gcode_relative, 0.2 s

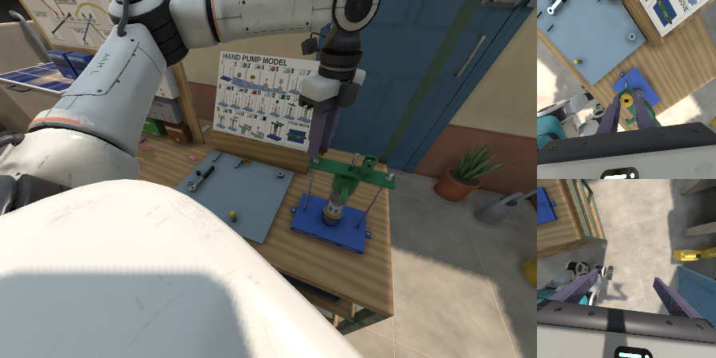R 337 -381 367, 0 0 -100, 0 -100 0, 128. L 477 233 275, 0 0 -100, 99 -13 0, 28. Base. Head 45 46. Camera 128 57 551, 50 49 -71, 70 -71 0

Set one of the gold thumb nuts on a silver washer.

T2 G91 G1 X0.1 Y-0.3 Z-6.5 A0.0 B0.0 C0.0 S0.0
